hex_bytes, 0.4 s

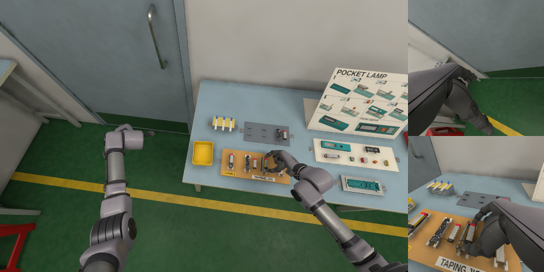R 287 786 228, -53 84 3, 19 9 98, 30, tips 15 14 125, 23 75 126, 5 44 66, -12 42 59, -28 39 53. L -356 811 357, -20 98 -3, 60 10 -79, 96, tips 15 12 123, 26 -105 124, 5 -106 125, -16 -106 122, -40 -102 103. Base. Camera 1644, 0 91 42, 100 0 0

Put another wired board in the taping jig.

7D68097EB7E77997FAD94800800800800800800800800800800800800800800800800800800800800800000800800800800800800800800800800800800800800800800800800
